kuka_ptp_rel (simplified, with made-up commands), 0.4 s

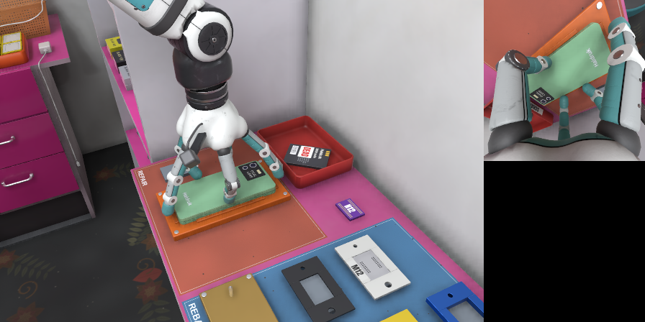R joints -16 32 105 0 43 -80, 562 145 37, 0 0 -100, -12 99 0, 71, tips 0 -45 145, 94 -30 143, 26 34 146, -26 34 145, -93 -30 143. Torso joints 662. Base. Camera 476 -384 491, 18 76 -62, 96 -29 -7

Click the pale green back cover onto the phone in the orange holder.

PTP_REL {A1 0.01, A2 0.89, A3 -0.03, A4 0.02, A5 -0.85, A6 -0.03}
GRIP(56.0)
SET_middle({middle_x -3.5, middle_y 0.6, middle_z -0.8})
SET_ring({ring_x 3.9, ring_y 1.5, ring_z -0.4})
